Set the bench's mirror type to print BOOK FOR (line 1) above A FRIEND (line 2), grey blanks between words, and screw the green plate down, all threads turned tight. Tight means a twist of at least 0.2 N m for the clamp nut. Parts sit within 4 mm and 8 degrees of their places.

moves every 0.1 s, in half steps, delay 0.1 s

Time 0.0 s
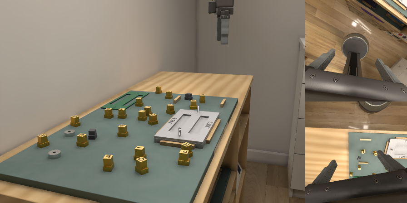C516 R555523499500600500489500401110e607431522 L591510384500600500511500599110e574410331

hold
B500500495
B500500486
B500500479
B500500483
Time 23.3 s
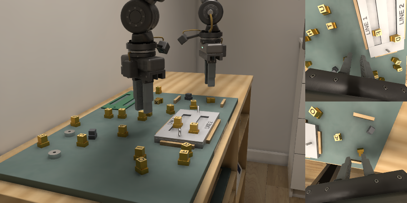C516 R545556491500600499497501600028e560459541 L494556429500600500562500421023e501459374

Re509502505
R499500498502500499500
hold
R500500500
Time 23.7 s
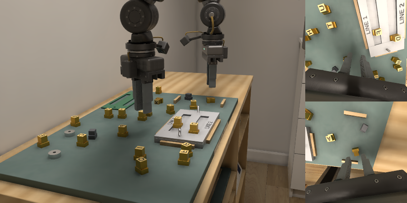C516 R546557493500600500501500600028e564459543 L494556429500600500562500421023e500458374

R497498499 L498500496 B500500498
R497498497 B500500496
R496500495500498500500 L499500494500498500500 B500500493
R493500494 L498498490 B500500489
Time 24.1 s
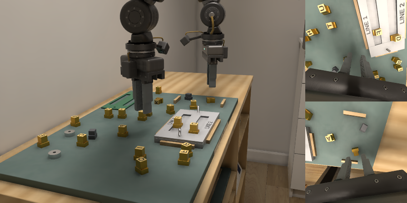C516 R546557493500600500502500600028e564459543 L494556429500600500561500421023e500458374

R490500493500496500500 L497498488500496500500 B500500486
R488500492500496500500 L497500484500496500500 B500500484
R483500488500496500500 L496500478500496500500 B500500482
R481500483500494500500 L494500474500494500500 B500500481
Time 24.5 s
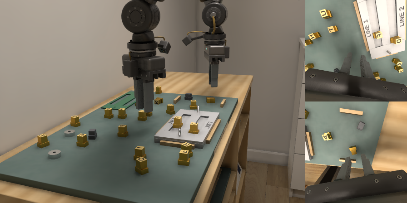C516 R548557495500600500503500600028e567459544 L495556431500600500560500420023e498458376

R478500482500492500500 L492500471500492500500 B500500480
R475498482500492500500 L492500468500492500500 B500500478
R473498480500492500500 L491500466500492500500 B500500477
R473500481500492500500 L490500466500492500500 B500500478
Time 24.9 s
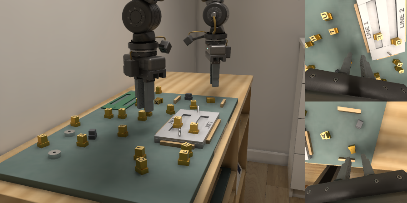C516 R549557495500600500504500600028e572459543 L495556433500600500559500419023e493458378

R472500480500492500500 L490500464500492500500 B500500478
R470500478500492500500 L490500461500492500500 B500500479
R472500478498492501500 L491498463500492500500 B500500480
R472500480498492501500 L491498465500492500500 B500500482
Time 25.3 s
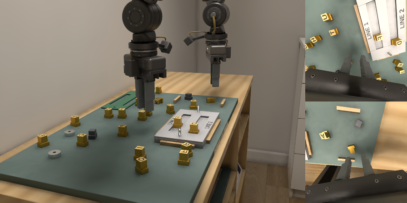C516 R549557495500600500505500600028e575459542 L495556433500600500559500419023e489458378

R476500482500492500500 L492500467500492500500 B500500483
R477500484500492500500 L493500469499492498500e493496476 B500500486
R478498484500494500500 L493500473499494498500e495492479 B500500489
R481498484501496502500 L494500475500494500500 B500500492
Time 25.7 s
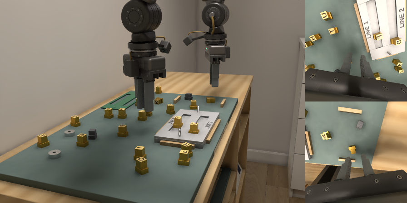C516 R548557495500600500503500600028e576459541 L495556432500600500560500420023e486458378

R484500489501496502500 L494500479 B500500494
R488500491500496500500 L496500485500498500500
R492500493 L497500490500496500500
R494500495500498500500 L498500491
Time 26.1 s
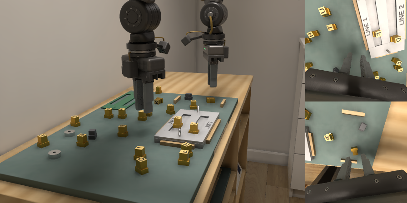C516 R547557493500600500502500600028e575459539 L494556430500600500561500421023e485457377

R495500496500498500500 L498500494
L499498496
hold
hold
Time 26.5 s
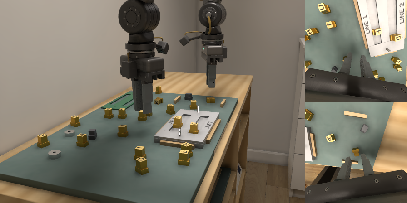C516 R546557493500600500501500600028e574459538 L494556428500600500562500421023e484457375

hold
R500500500499534506500 L469494496500522500500
R502500499498570511500 L436492491500548500500
R502502499497582512500 L403502488500570500500
R502502499494582512500e513504510 L383514486500584500500
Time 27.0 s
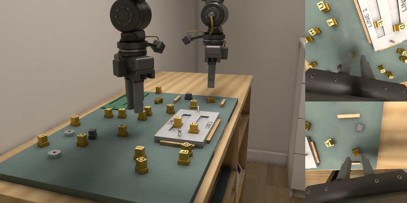C516 R546557493495600500534502594028e576460540 L484555427500600500541500409023e484456373

R501502502491582512500 L395522487501576502500e496518501
R501500502491582512500 L423526491501558502500e494534505
R503500498488582511500 L460520493500532500500e495528504
R503500498487584513500 L486508498e497512500
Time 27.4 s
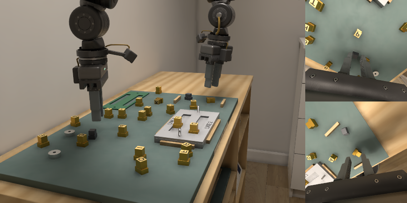C516 R546558493487599500577510563028e578461541 L465559425501600500495500400023e483459373

R503500500484582512500 L500500500500502503500
R503502500484582512500
R503502500481580512500
R502500499480580513500e510504507
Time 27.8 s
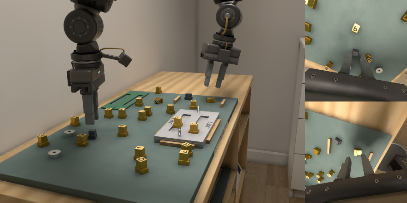C516 R547558493477597500597523504028e581463543 L464560425500600500489500401023e483461373

R502500499477580513500
R502500499476580511500 L500498500
R503500500474580512500
R503500500473578513500e510504507
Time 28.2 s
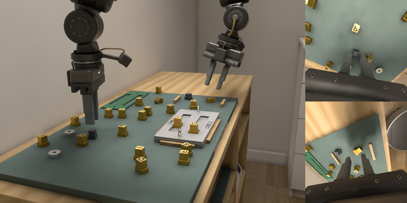C516 R547558493469595501579526444028e583464545 L463560425500600500490500401023e483461373

R503500500470576513500
R503500500468574511500e508498504
R503502498472564509500e490460487
R502502496474552509500e466414458
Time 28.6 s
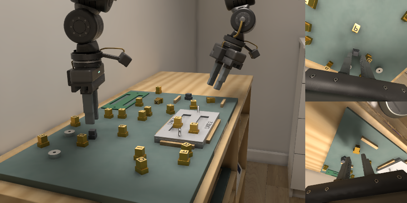C516 R547558493460592501532515406028e585465546 L463560425500600500490500401023e483461373

R500500500479546509500e466418455
R500510503486532505500
R501528502e504540515
R502538503e515568529
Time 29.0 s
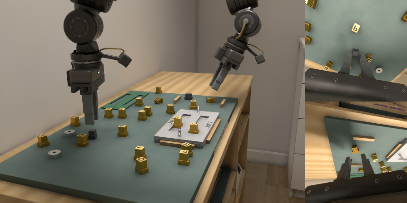C516 R548560492455589502497501400028e579456541 L463560424500600500490500401023e483461373

R502536503e514566525
R502530499e515554519
R500524497500500500500e514544515
R499516498e511534511
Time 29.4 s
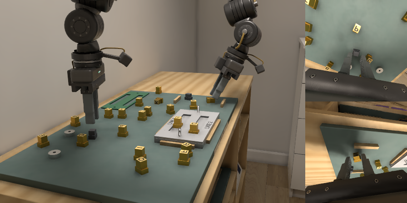C516 R548567493455589501498500400028e582468545 L463560425500600500490500401023e483461373

R499508498500500500472e508524507
R500504500e504510502
hold
hold
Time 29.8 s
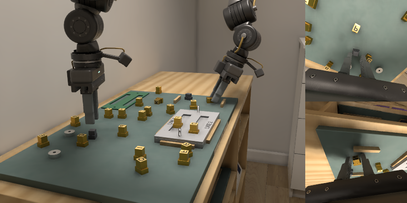C516 R548569493455589501497500400020e583471546 L463560425500600500490500401023e483461373

R502498499
R502482499
R500462500e502464496
R500452500
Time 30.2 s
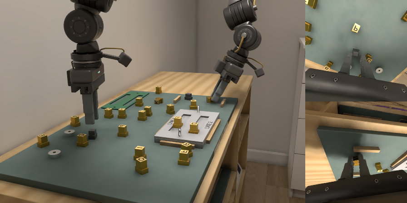C516 R548568493455589501497500400015e583469546 L463560425500600500490500401023e483461373

R499454496500500500500e481412472
R499466498e468398454
R497482502e483438471
Re501482494
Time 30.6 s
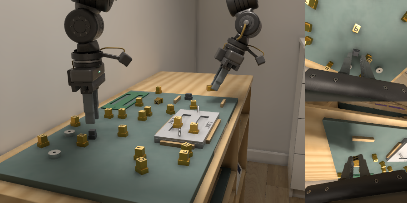C516 R548559493455589501498500400015e580453540 L464560425500600500490500401023e483461373

hold
hold
hold
R502498496508468501500e541524534
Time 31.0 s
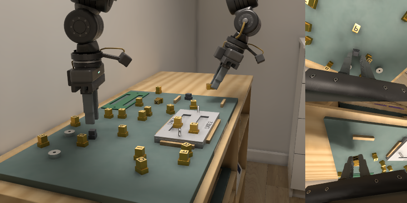C516 R547558493455589501498500400015e580451539 L464560425500600500490500401023e483461373

R499498496517434502500e581564564
R500498500518422504500e602588571
R501500504519424505500e591582554
R501498502519424508500
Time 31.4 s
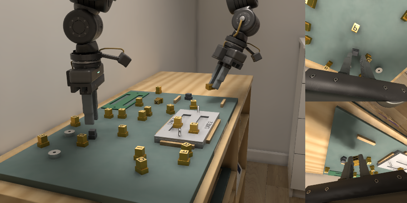C516 R547558493456589490542511410015e598466552 L463560425500600500490500401023e483461373

R498498497518424511500
R496496495518424514500
R499498498518424517500
R500498500516424521500e539512508
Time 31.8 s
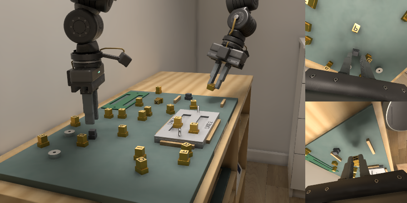C516 R547558492457588479579525444015e608471555 L463560425500600500490500401023e483461373

R497498500517424522500
R496496498517426525500
R499496498516428528500
R499496498516428531500
